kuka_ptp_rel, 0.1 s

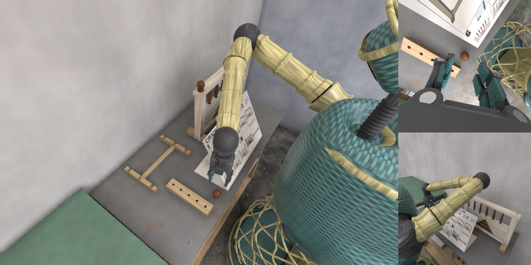R joints 109 5 80 128 101 73 9, 371 181 165, 0 -1 -100, -94 -34 0, 52. Torso joints 556. Base. Camera 163 591 919, 42 -53 -74, -78 -63 2

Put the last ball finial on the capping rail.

PTP_REL {A1 -1.32, A2 -0.61, A3 -1.74, A4 -0.01, A5 -2.47, A6 -1.26, A7 -1.07}
